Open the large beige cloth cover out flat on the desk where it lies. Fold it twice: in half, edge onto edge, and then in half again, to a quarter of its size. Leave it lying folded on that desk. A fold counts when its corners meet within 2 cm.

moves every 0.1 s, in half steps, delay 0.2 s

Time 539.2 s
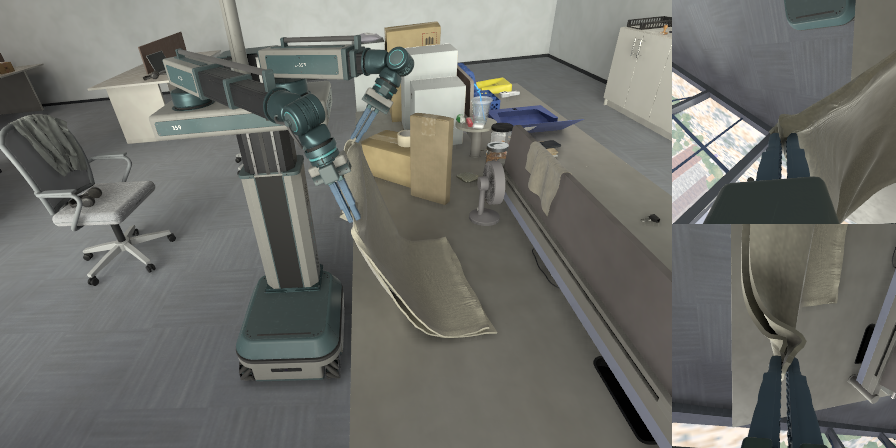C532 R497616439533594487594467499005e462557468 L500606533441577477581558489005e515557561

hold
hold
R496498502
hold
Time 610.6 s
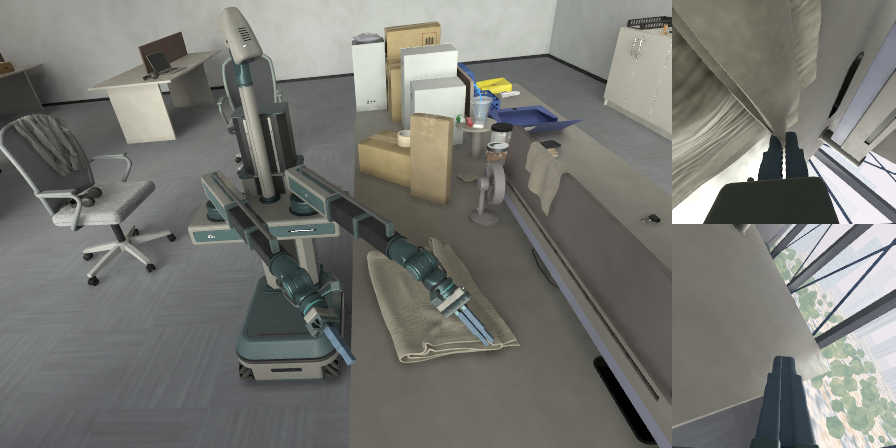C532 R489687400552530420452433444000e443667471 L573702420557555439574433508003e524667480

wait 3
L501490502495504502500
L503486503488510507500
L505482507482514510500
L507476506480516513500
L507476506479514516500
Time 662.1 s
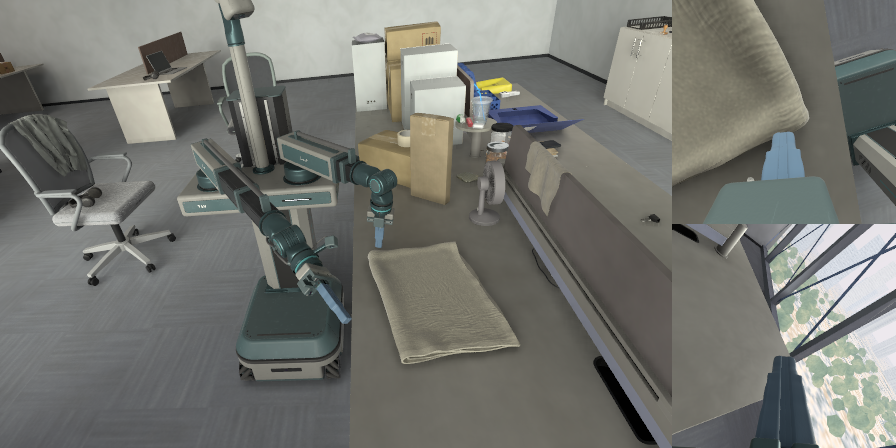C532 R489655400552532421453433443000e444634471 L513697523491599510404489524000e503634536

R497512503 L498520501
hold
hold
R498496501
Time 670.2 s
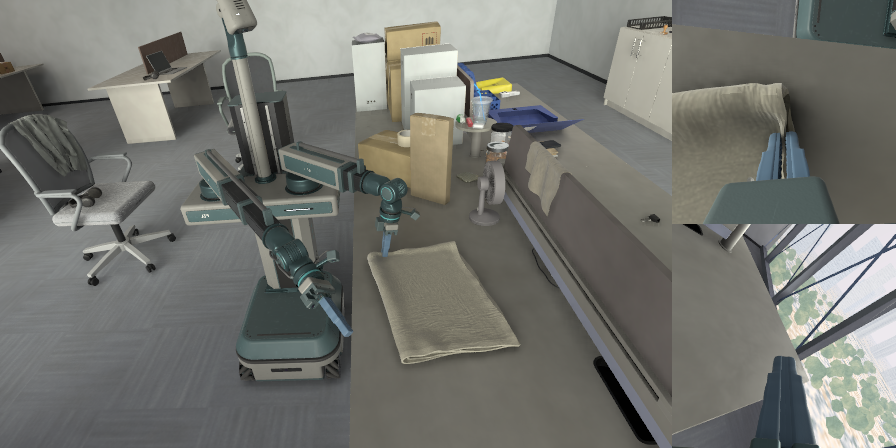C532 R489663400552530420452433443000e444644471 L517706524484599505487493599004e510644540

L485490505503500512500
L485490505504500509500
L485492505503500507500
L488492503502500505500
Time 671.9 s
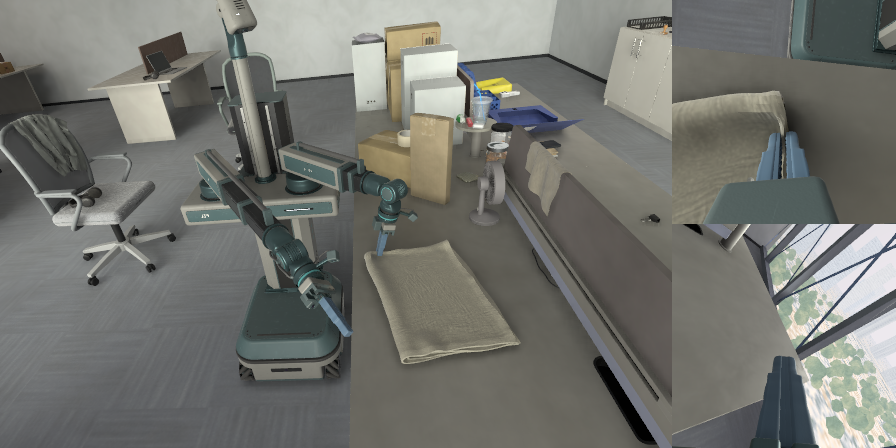C532 R489663400552530420452433443000e444644471 L513705525479598506487491599004e509644539

L498496501500500500497
hold
L499496503500500500513
hold
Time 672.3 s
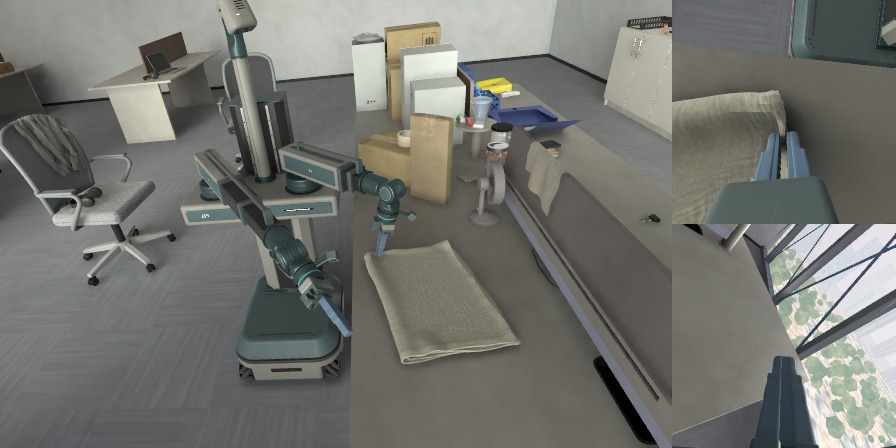C532 R489663400552530420452433443000e444644471 L513705525480598506487491599006e508644540

hold
hold
hold
hold
hold
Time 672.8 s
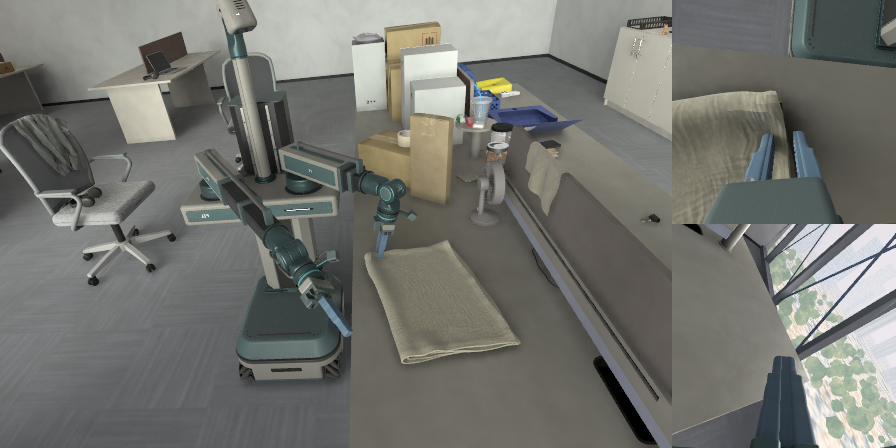C532 R489663400552530420452433443000e444644471 L513705525480598506487491599019e508644540

hold
L498496501499500498503
L498496501499500498503
L498496501500500500503
L498496501500500500503
L498496501500500500503
L499496503500500500503
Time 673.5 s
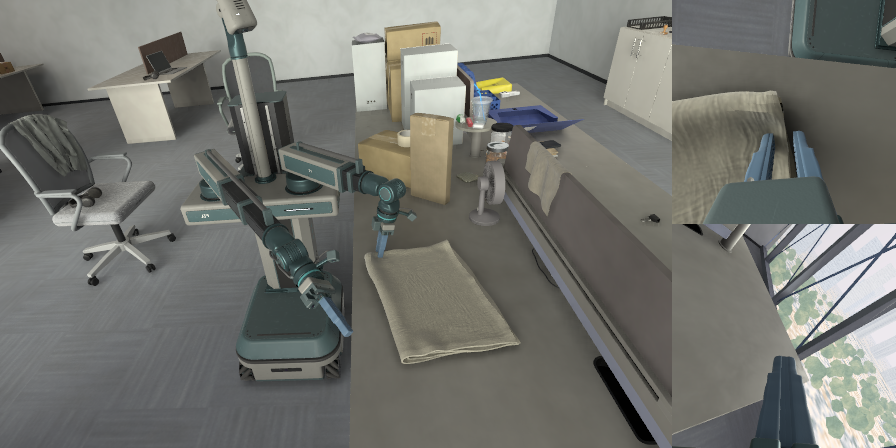C532 R489663400552530420452433443000e444644471 L513705525480598506487491599019e508644540

L499496503500500500503
L498496501499500498503
hold
hold
hold
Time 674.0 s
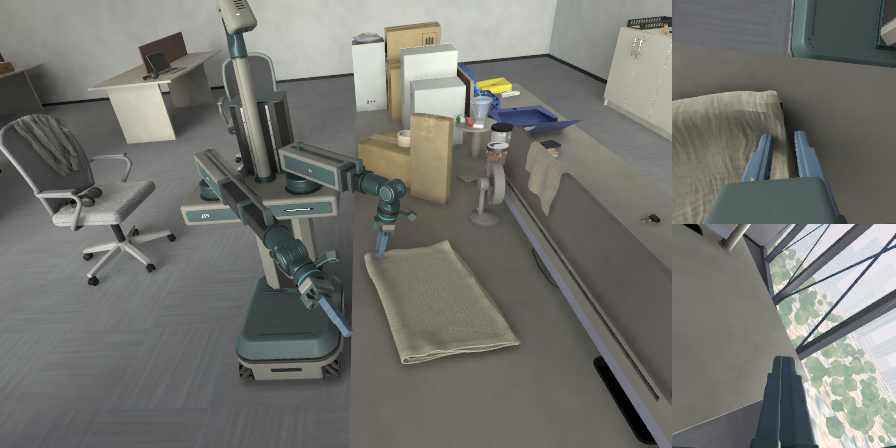C532 R489663400552530420452433443000e444644471 L513706525480598506487491599022e508644540

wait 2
R497490503 L499492503
R497478503e501482502 L499478503e501482502
R498462501e500466500 L496462502e502466499
R498450501e500458500 L496450502e504458498
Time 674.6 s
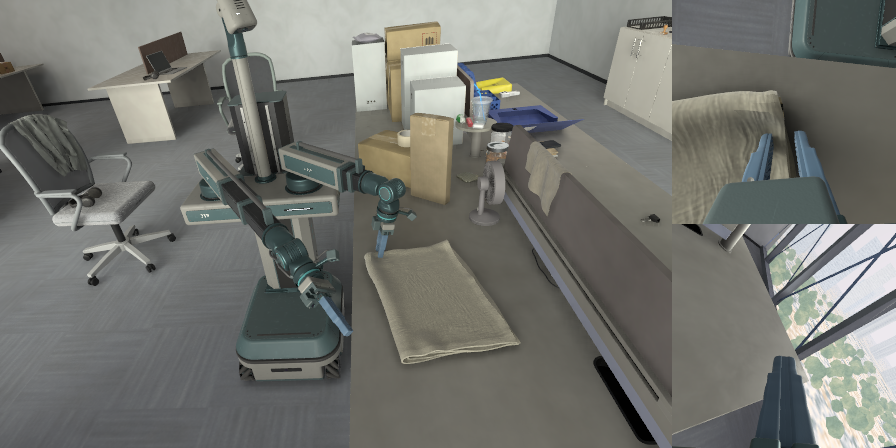C532 R489662400552530420452433443000e443644471 L513705525480598506487491599022e508644540

R499444503e501456502 L498444501e504456498
R497448503e501456502 L499448503e504456498
R499460503e500462500 L499458503e500462500
R498478501e502480499 L498476501e500480500
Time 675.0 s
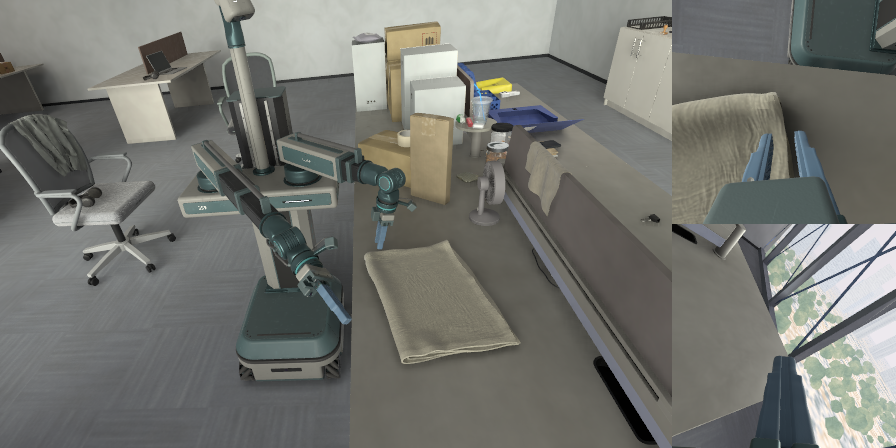C532 R489653400552530420452433444000e443635471 L513695525480598506487491599022e508635540

hold
hold
hold
hold
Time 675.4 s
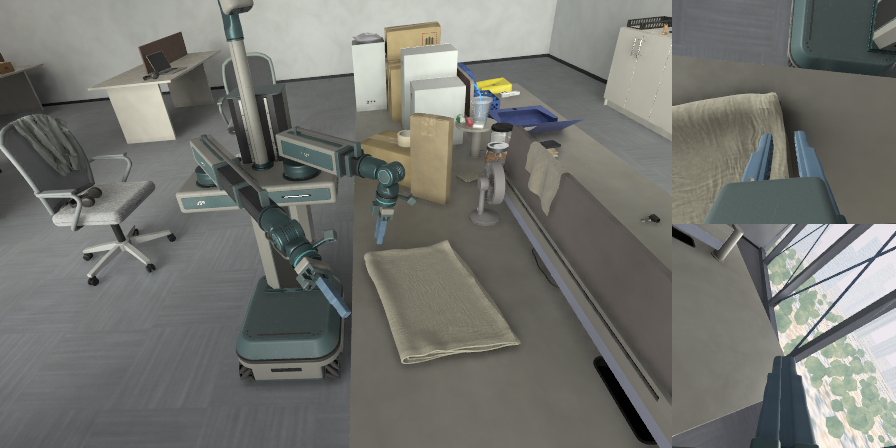C532 R489649400552530420452433443000e444630471 L513691525480598506487491599022e508630540

L522498506499500498504
L550498509498500496513
L573500512498498495500
L585500515498498490521
L592500514498498490500
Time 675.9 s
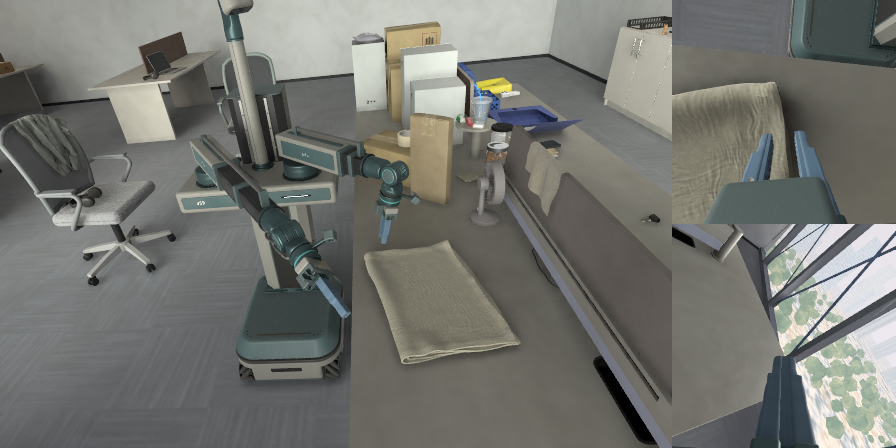C532 R489649400552530420452433443000e444630471 L517692526481598506487492599022e512630540

L592500514498498490518
L593500514498500490500
L592500514498500490508
L592498514498498490500
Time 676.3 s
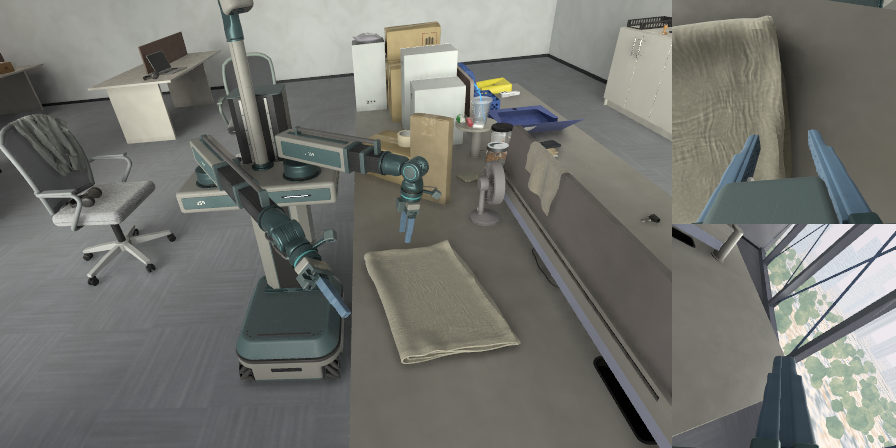C532 R489649400552530420452433443000e444630471 L538692529488599504485494599052e526630542

L592498514498498490508
L587496514498498490500
L580496513496498491504
L561496510497500493500
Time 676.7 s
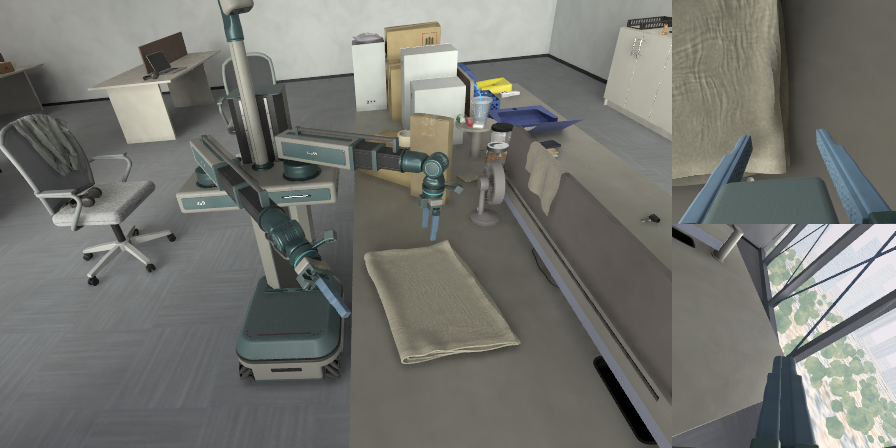C532 R489649400552530420452433443000e444630471 L558693532494600502484497599068e541630544

L544496507499500494500
L521496504
L505496502
hold
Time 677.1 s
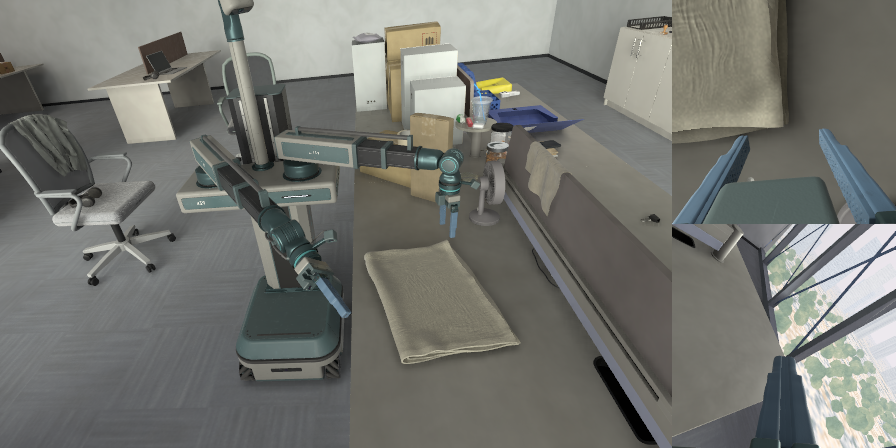C532 R489649400552530420452433443000e443630471 L573693534499600500483500599072e551630546

hold
L498496501500492500497
L496496502500484500493
L494496501499474498500
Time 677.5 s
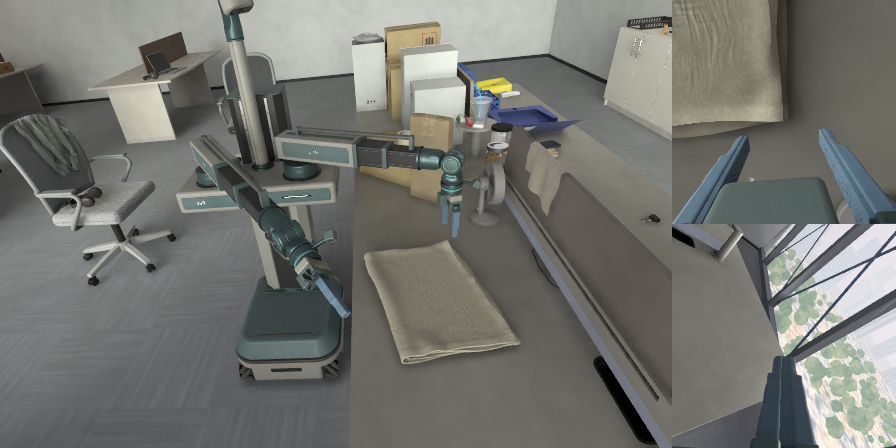C532 R489649400552530420452433444000e443630471 L574693534500600500482500598072e552630546

L491496500499468498492
L491496500500466500500
L492496501498464501496
L492496501498464501500
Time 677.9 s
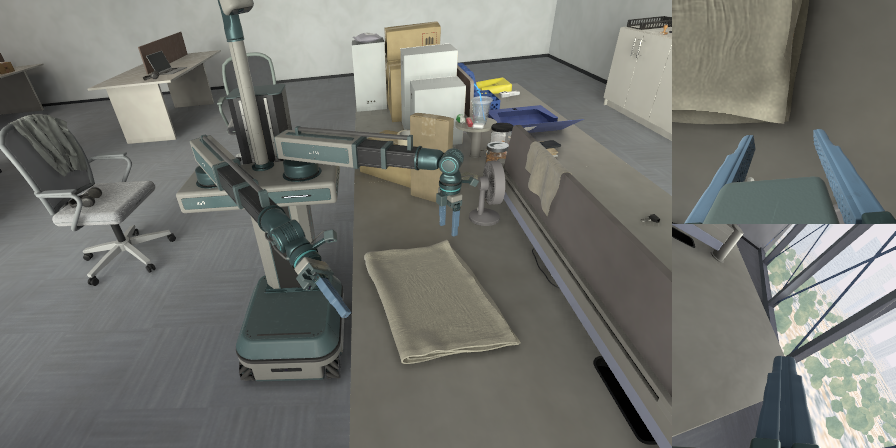C532 R489649400552530420452433444000e443630471 L573693533500600500463500593061e550630546

L492496501500464500495
L491496500500464500500
L491496500500464500496
L491496500500464500500
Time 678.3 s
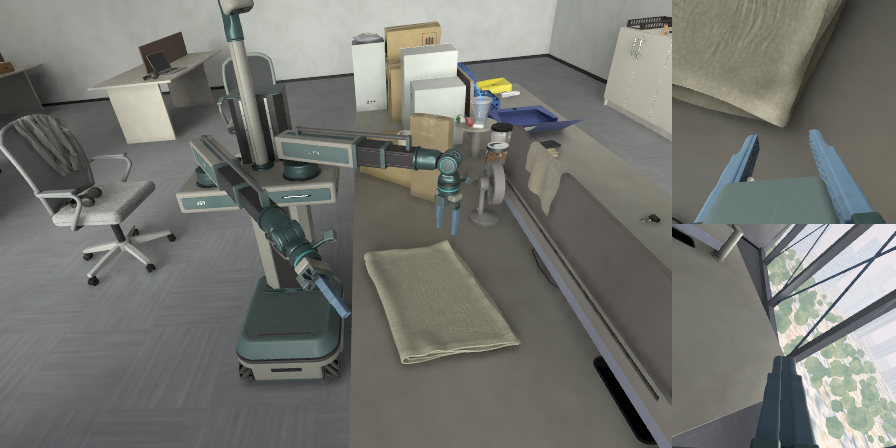C532 R489649400552530420452433444000e443630471 L571693533500600500439500579052e549630546

L492496501500466500496
L492496501500466500500
L491496500500464500495
L491496500500464500500
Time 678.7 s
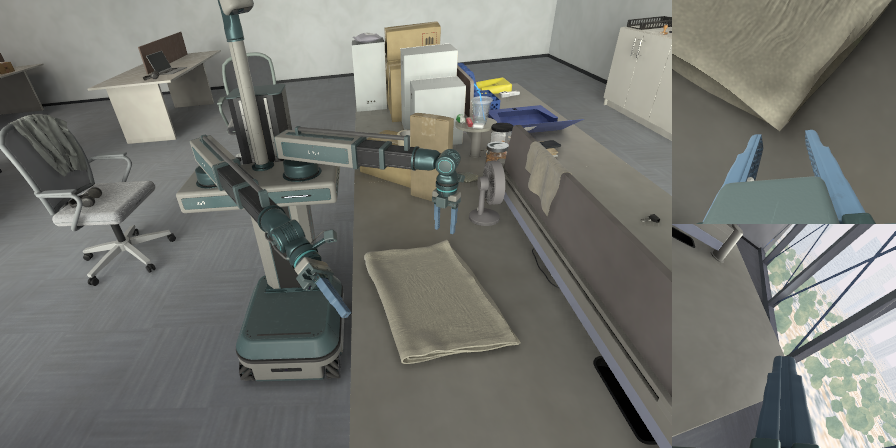C532 R489649400552530420452433444000e443630471 L570693533500600500420500560044e548630546

L491496500499466498496
L491496500499466498500
L492496501500464500495
L492496501500464500500
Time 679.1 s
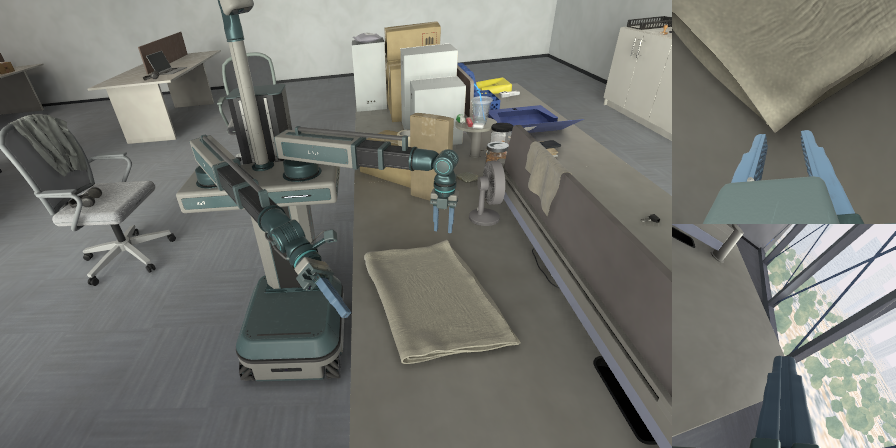C532 R489649400552530420452433444000e443630471 L568693533500600500407500537035e546630546

L491496500500466500497
L493496499500468500500
L494496501500470500500
L495496502500478500500
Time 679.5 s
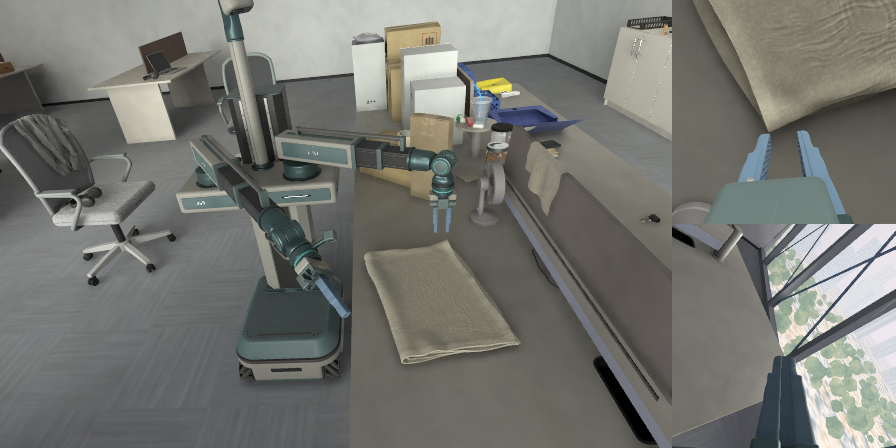C532 R489649400552530420452433444000e443630471 L567693532500600500401500514027e545630545

L495496502500484500500
hold
L498496501500498500497
L498496501500500500497
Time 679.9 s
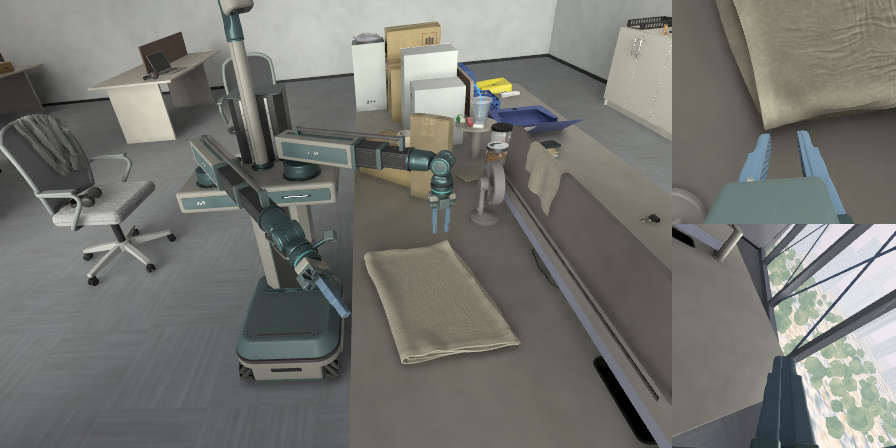C532 R489649400552530420452433444000e443630471 L566693532500600500400500495027e544630545

hold
L499496503
hold
hold
hold
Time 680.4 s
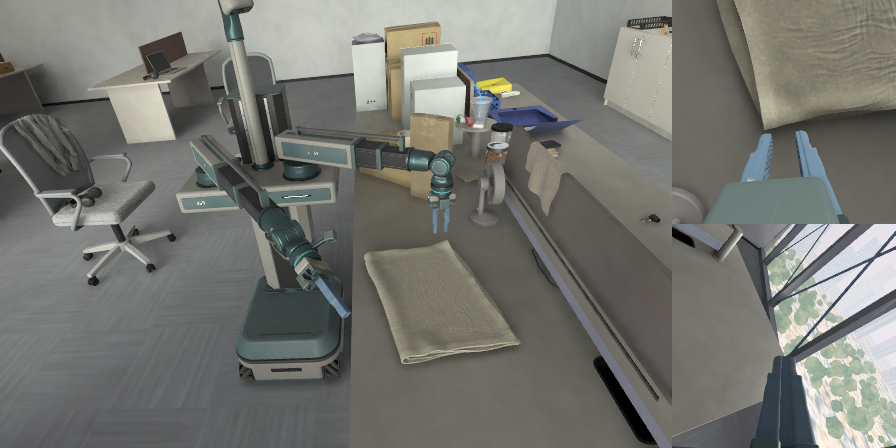C532 R489649400552530420452433444000e443630471 L566693532500600501400500495024e544630545

L498496496
L499496492
hold
hold
hold
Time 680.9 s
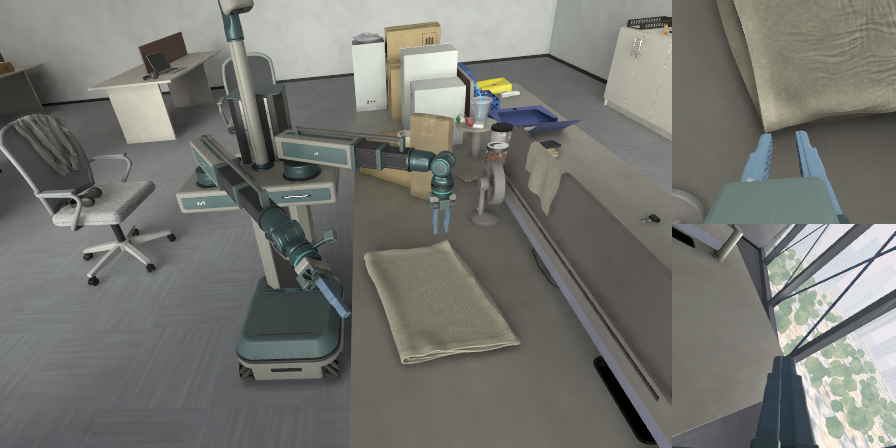C532 R489649400552530420452433443000e443630471 L566693531500600501400500495024e544630544

R497500503 L498500501
R497514503e501516502 L498512501e501516502
R498530501e502532499 L498530501e501532502
R498544501e502542499 L498544501e501542502
R498550501e502546499 L499550503e501546502
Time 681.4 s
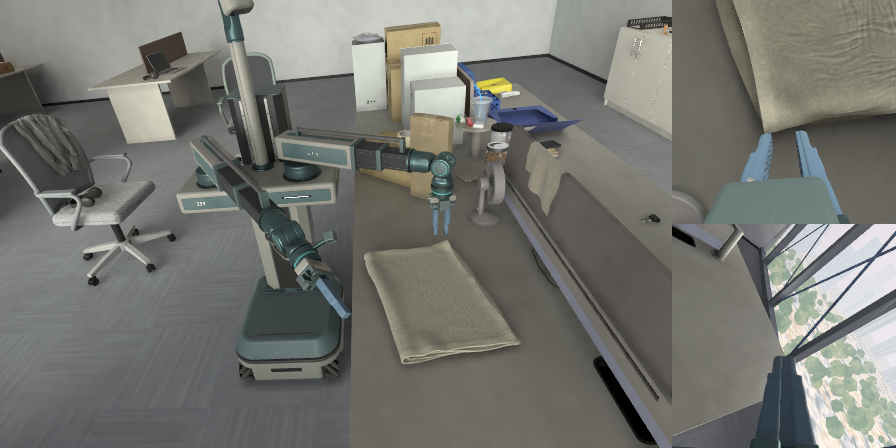C532 R489650400552530420452433443000e443631472 L566694531500600501400500495024e544631544

R498548501e502544499 L499550503e501544502
R498538501e501544502 L498542501e501544502
R497522503e501532502 L498528501e500532500
hold
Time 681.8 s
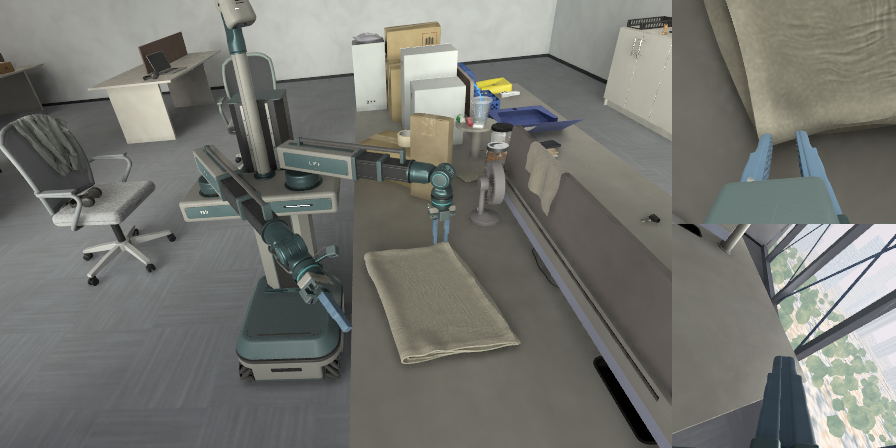C532 R489660400552531420453433443000e444641471 L566703531500600500400500495024e544641544

R499496503
hold
hold
hold
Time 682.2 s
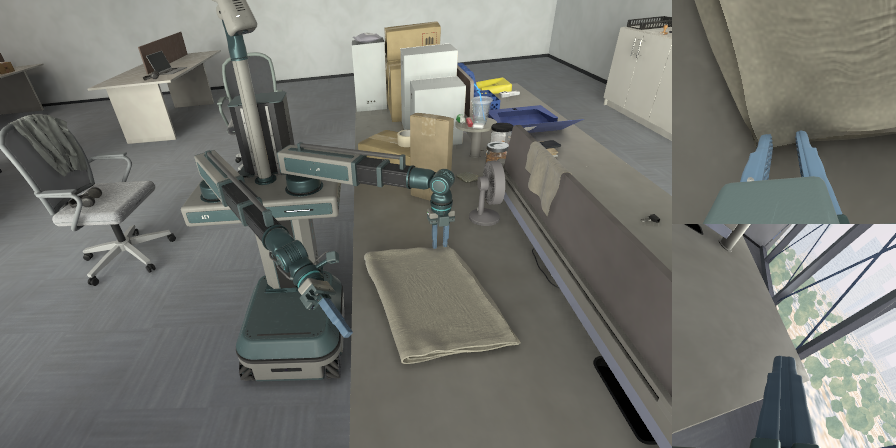C532 R489664400552530420452433444000e443645472 L566708531500600500400500495024e544645544

R498494501 L498494501
R498482501e500484500 L498482501e501484502
R498464501e500468500 L498464501e501468502
R498448501e501458502 L498448501e501458502
R496442502e501454502 L498442501e501454502
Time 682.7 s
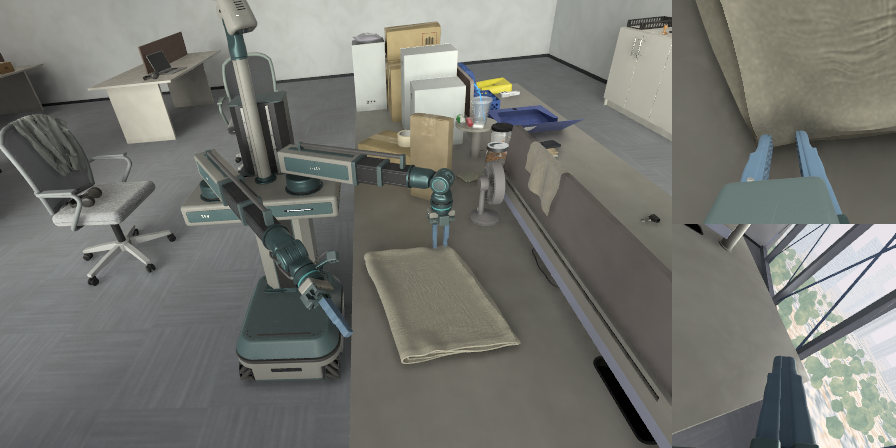C532 R489663400552530420452433443000e443644471 L566707531500600500400500495024e544644544

R497444503e501456502 L499442503e501456502
R499452503e502456499 L499450503e501456502
R498468501e504466498 L499464503e499466503
R498486501 L498484501
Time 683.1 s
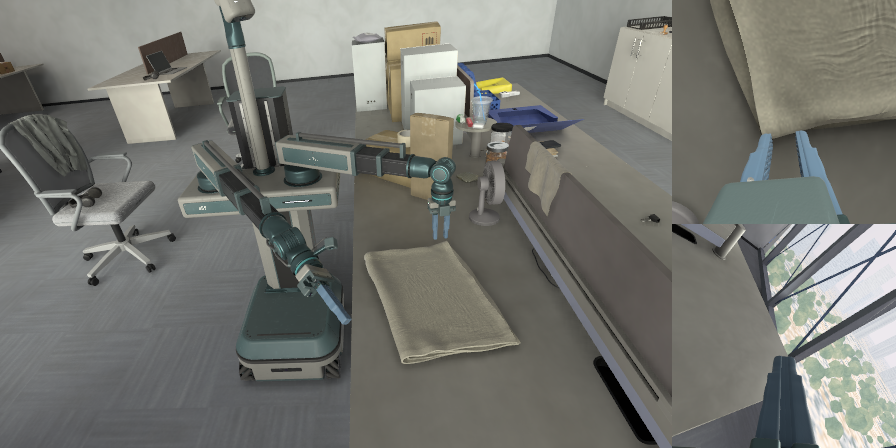C532 R489653400552529420452433444000e443634472 L566697531500600501400500495024e544634544

hold
L498498501
hold
hold
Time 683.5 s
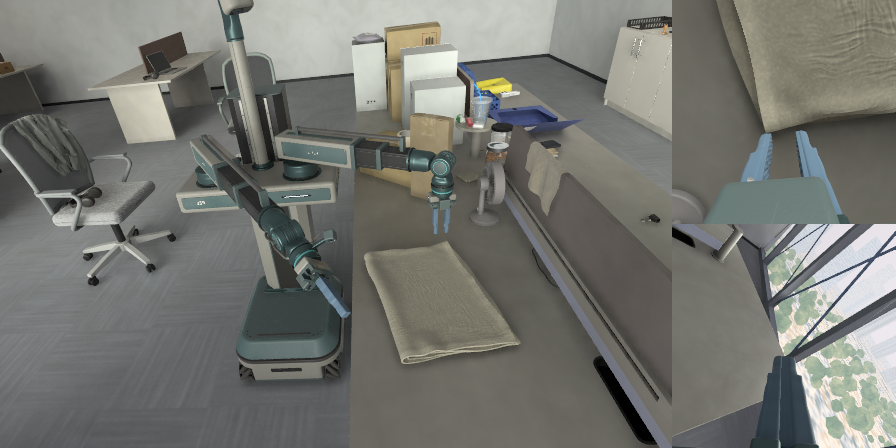C532 R489649400552530420452433443000e443630471 L566693531500600501400500495024e544630544

L503496481497504499500
L508496457497508499497
L513496429499514498500
L517496410499518498500
L518496402497518499500
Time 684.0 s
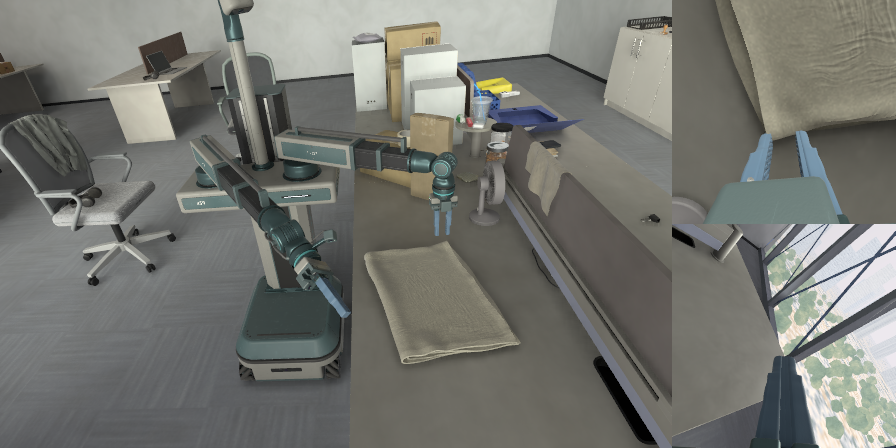C532 R489649400552530420452433444000e443630471 L567693527500600500400500498024e545630541

L518496402497518499494
L518494402497520499500
L518494402497520499497
L518494402497518499500
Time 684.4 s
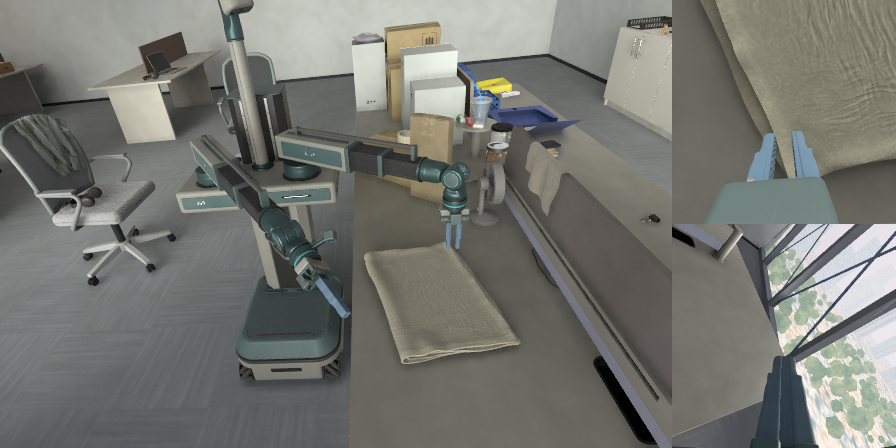C532 R489649400552530420452433443000e443630471 L571693506501600499401501512016e550630522

L518494402497518497500
L519494404498518496500
L517494405498520496496
L518494402497520499500
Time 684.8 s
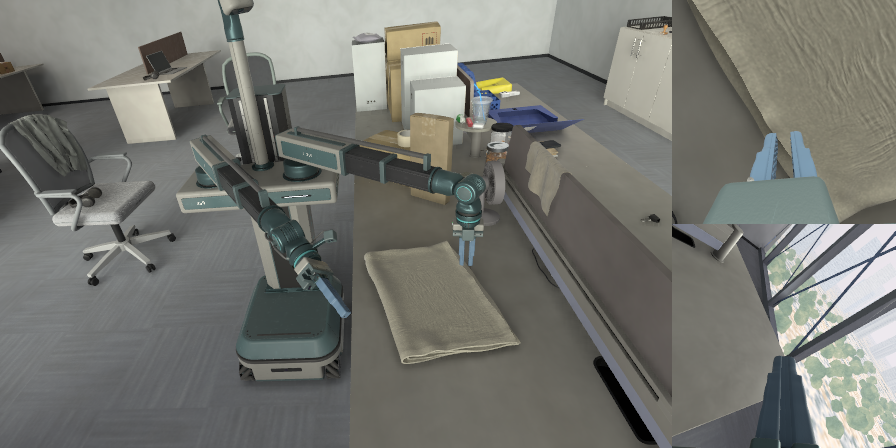C532 R489649400552530420452433443000e443630471 L575693484502600497403503526013e556630503

L518494402497518499500
L518496402499518498500
L517494403498518496500
L519494404497520497500
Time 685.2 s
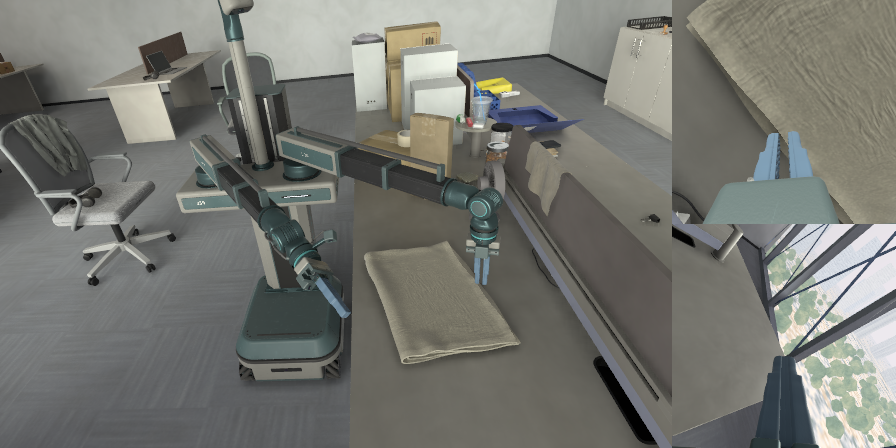C532 R489649400552530420452433443000e443630471 L580693463503600496408504539008e561630484

L520494406497518497492
L518494411499516498500
L513494420499516498500
L511494441499512498500
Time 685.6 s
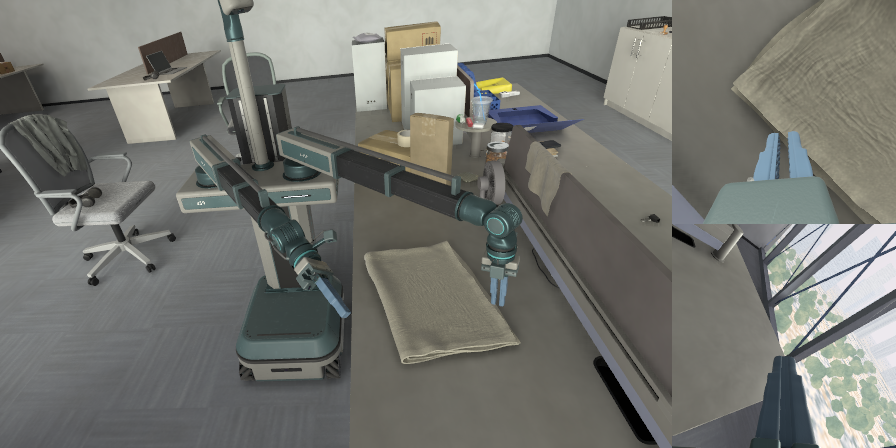C532 R489649400552530420452433443000e443630471 L585693441504600495415506552008e566630464

L508494457499508498500
L502494479
L500494496
L499494503
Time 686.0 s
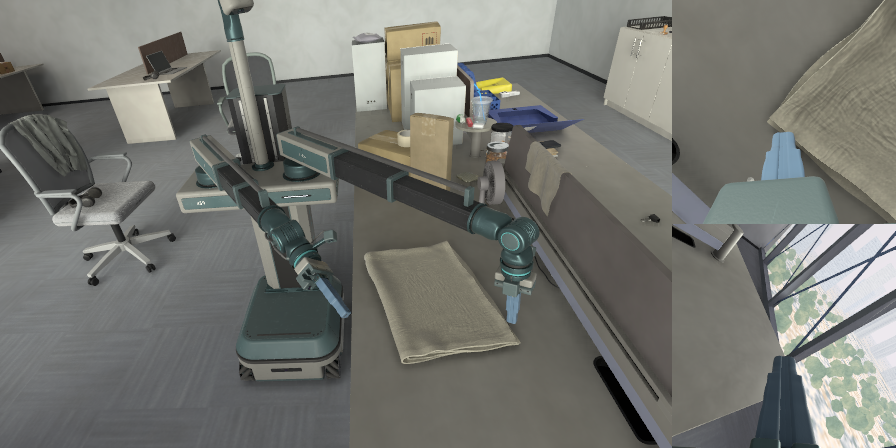C532 R489649400552530420452433443000e443630471 L587693427505600495420507560000e569630451

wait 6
L499494503
hold
hold
hold
R499500503 L499498503
R499512503e502518499 L499512503e500518500
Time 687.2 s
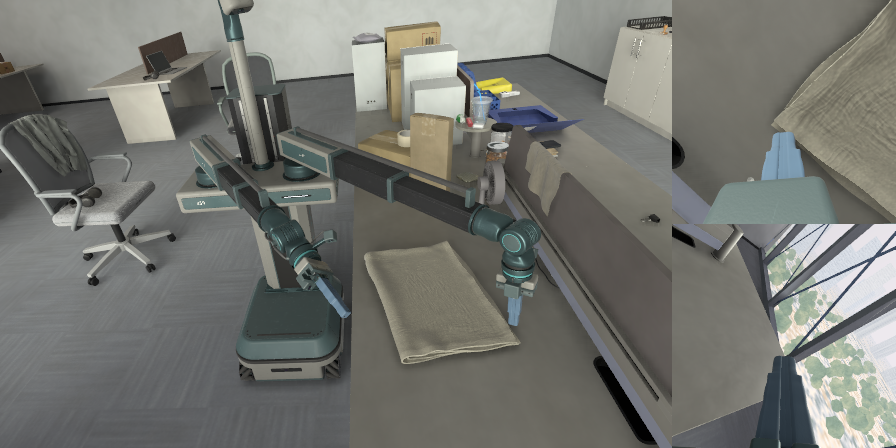C532 R489649400552530420452433443000e443630471 L588693426505600494420507560000e569630450

R498530501e502534499 L498528501e502534499
R498544501e502542499 L498542501e502542499
R496548502e502544499 L498548501e502544499
R497546503e502544499 L498548501e502544499
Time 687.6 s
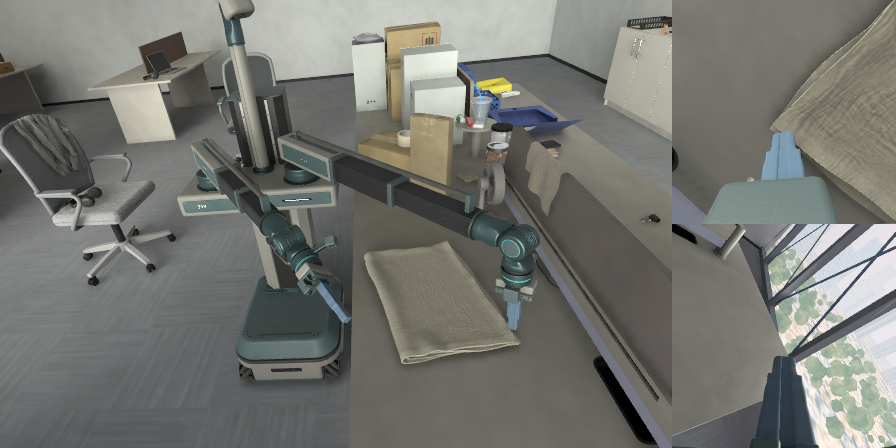C532 R489654400552531420452433443000e443634471 L588698426505600494420507560000e569634450

R499538503e502544499 L498540501e500544500
R499524503e502534499 L499526503e501534502
L499508503
hold
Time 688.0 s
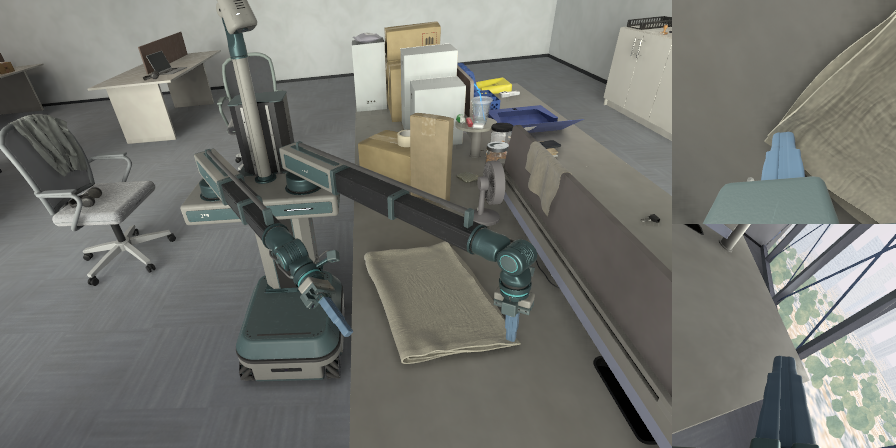C532 R489664400552530420452433443000e443644471 L588708426505600494420507560000e569644450

hold
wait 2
R498494501 L499494503
R498488501e500490500 L499488503e499490503
R498480501e500484500 L499480503e499484503
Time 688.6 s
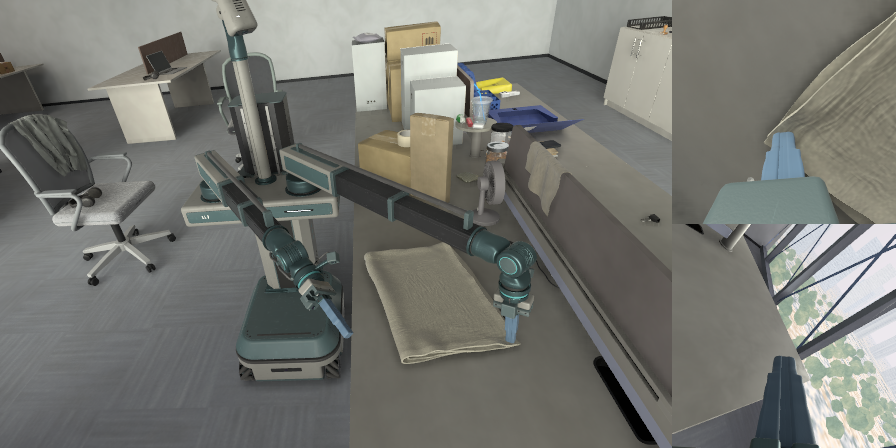C532 R489665400552530420452433444000e443645471 L588708426505600494420507560000e570645450

R499472503e500476500 L499470503e499476503
R497464503e502468499 L499462503e500468500
R497458503e502462499 L498456501e500462500
R498452501e502460499 L498450501e500460500
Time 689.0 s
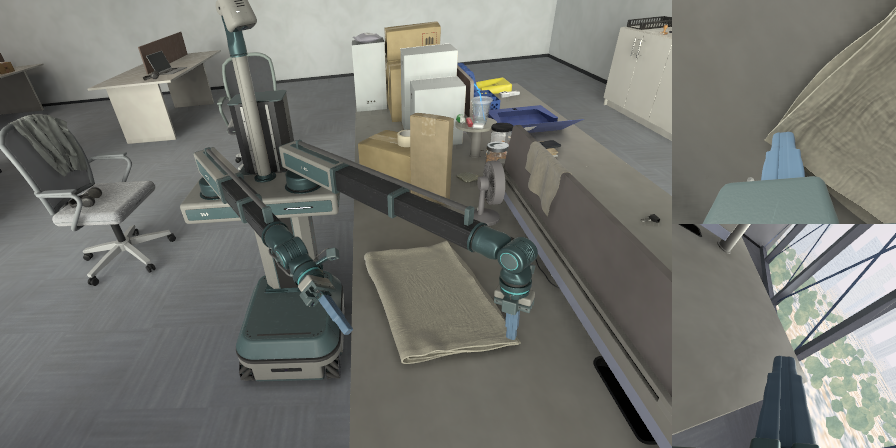C532 R489661400552530420452433443000e443642471 L588704426505600494420507560000e569642450

R498446501e502456499 L498444501e498456501
R499440503e501456502 L499438503e499456503
R497440503e501456502 L499436503e499456503
R499442503e500456500 L498436501e499456503
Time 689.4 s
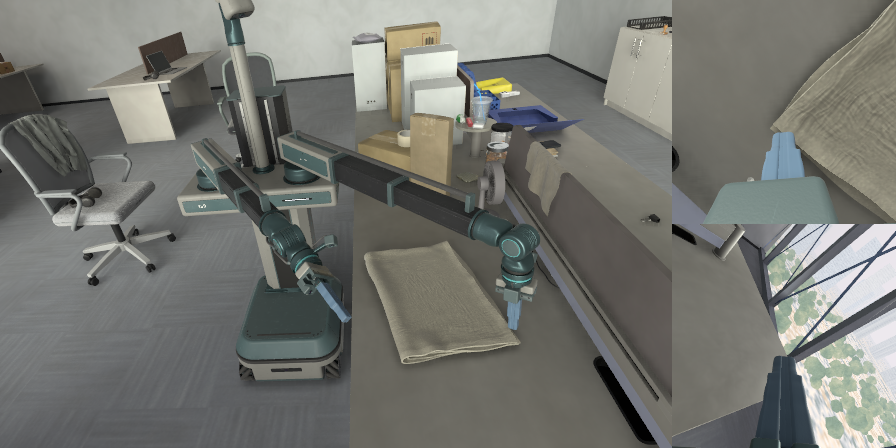C532 R489653400552530420452433444000e443633472 L588696426505600494420507560000e569633450

R498444501e502456499 L498436501e500456500
R498446501e502456499 L498438501e500456500
R496448502e502456499 L499438503e501456502
R497446503e500456500 L499436503e501456502
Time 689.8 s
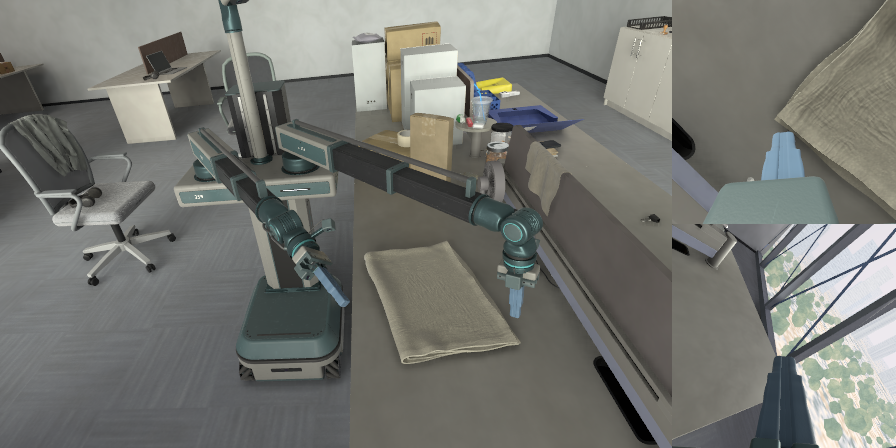C532 R489640400552529420452432444000e443623472 L588685426505600494420508560000e569623451

R499444503e502456499 L499436503e499456503
R499444503e502456499 L498436501e500456500
R498448501e502456499 L498438501e500456500
R498448501e502456499 L496438502e500456500
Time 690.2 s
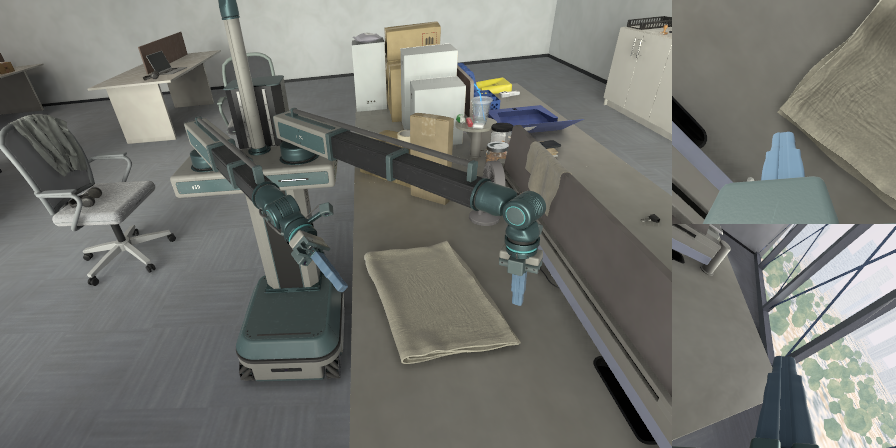C532 R489630400552528420452432445000e443613472 L588675426505600494420508560000e569613451

R496446502e502456499 L497438503e501456502
R497446503e500456500 L499436503e501456502
R497446503e502456499 L499436503e501456502
R499446503e502456499 L498436501e500456500
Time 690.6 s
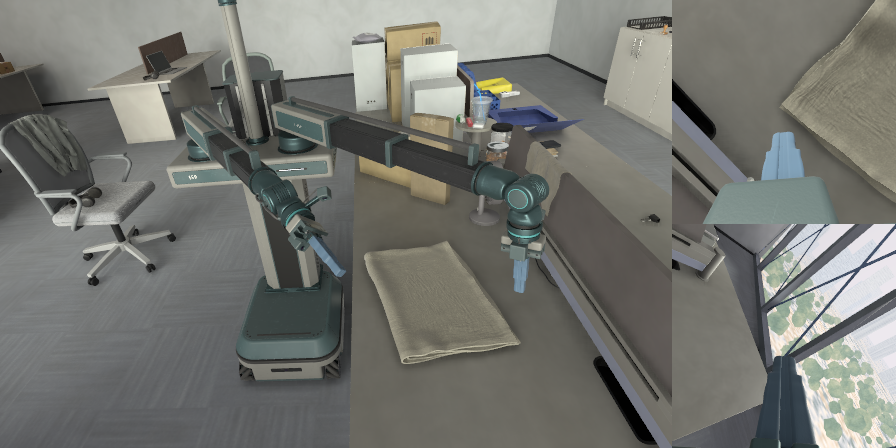C532 R489620400552529420452432444000e443603472 L588665426505600494420508560000e569603451

R499444503e502456499 L498436501e500456500
R499444503e502456499 L498436501e500456500
R496446502e502456499 L499436503e501456502
R496448502e502456499 L497436503e501456502
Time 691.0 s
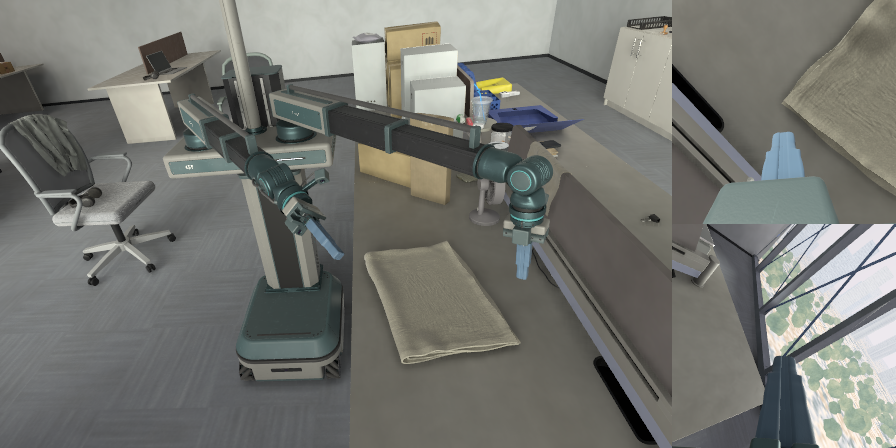C532 R489610400552528420452432445000e443593472 L588655426505600494420508560000e569593451

R499448503e502456499 L497438503e501456502
R499446503e502456499 L498436501e500456500
R497446503e502456499 L498436501e500456500
R496446502e502456499 L498436501e500456500
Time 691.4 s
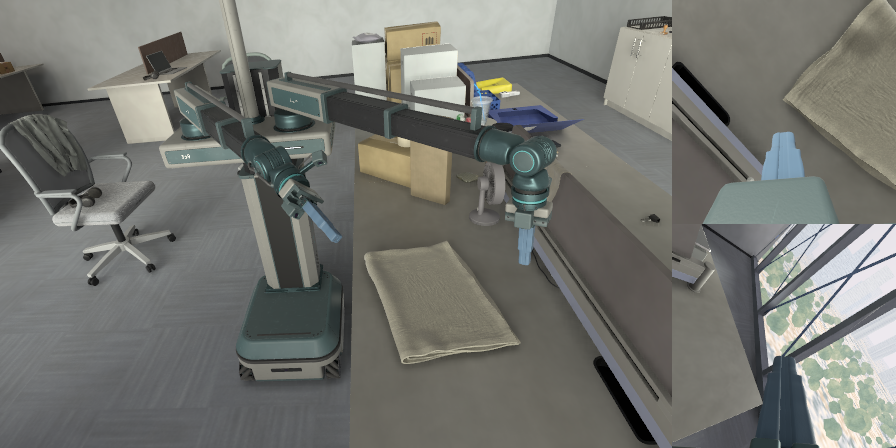C532 R489600400552529420452432444000e443583472 L588645426505600494420508560000e569583451

R496448502e502456499 L499438503e501456502
R499446503e502456499 L499438503e501456502
R499446503e502456499 L497436503e501456502
R497446503e502456499 L497438503e500456500
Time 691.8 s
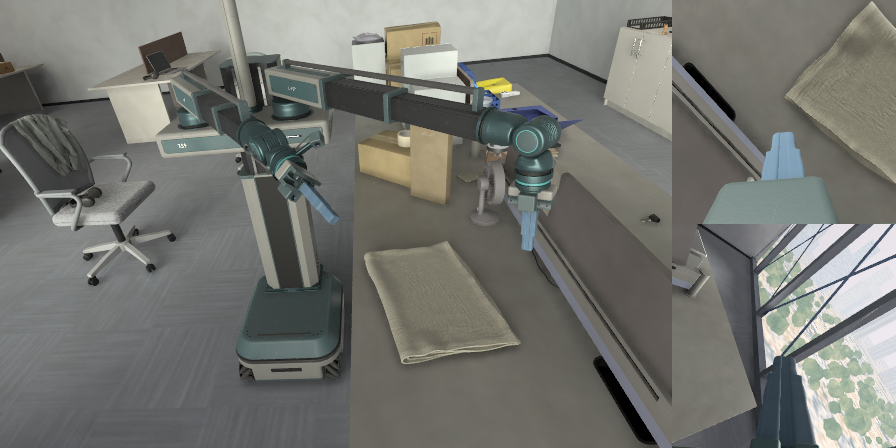C532 R489591400552529420452432444000e443573472 L588635426505600494420508560000e569573450

R496448502e502456499 L498440501e500456500
R496454502e503456497 L498444501e502456499
R499460503e503458497 L496452502e502458499
R499468503e504468498 L497462503e502468499
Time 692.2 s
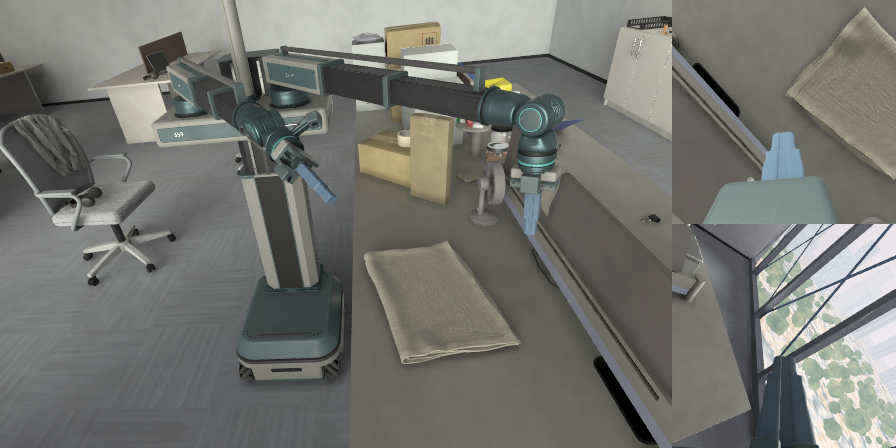C532 R489581400552529420452432444000e443563472 L588625426505600494420508560000e569563451

R497476503e502480499 L499474503e502480499
R497486503e502490499 L499484503e503490501
hold
hold
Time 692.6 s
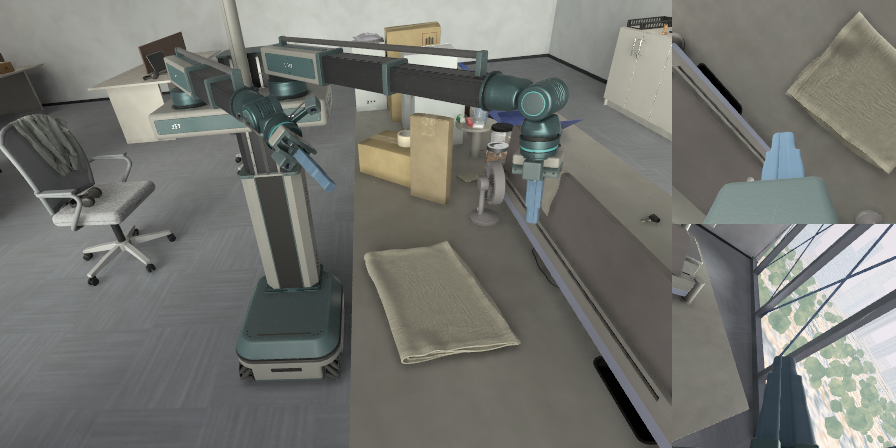C532 R489575400552530420452433443000e443556472 L588619426505600494420507560000e569556450

R497494503500500500510 L498494505500500500510
R497494503500500500506 L497494523500496500506
R497494503500500500508 L495494548498490501508
L492494576498486501500
R497494503500500500511 L492494595501480502511
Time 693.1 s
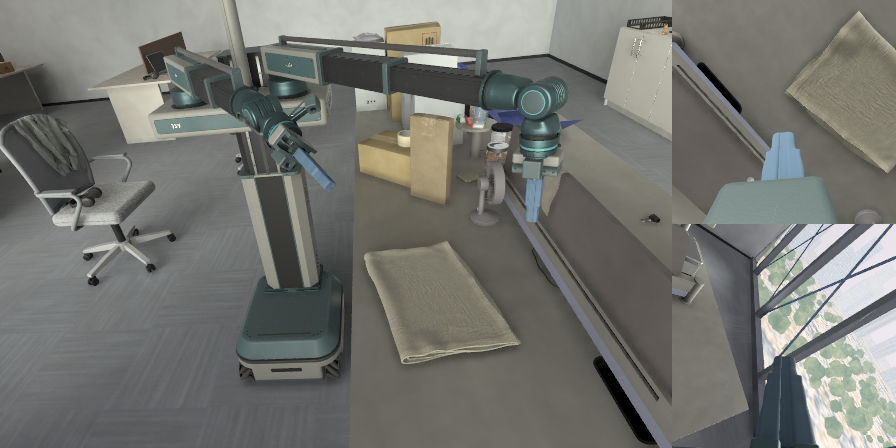C532 R489575400552530420452433444000e443556472 L588619427505600494420507560000e569556452

L491494604501478502500
R497496503500500500514 L491494604499478503505
L490494603499478503500
R496496502500500500504 L490494603501478502504
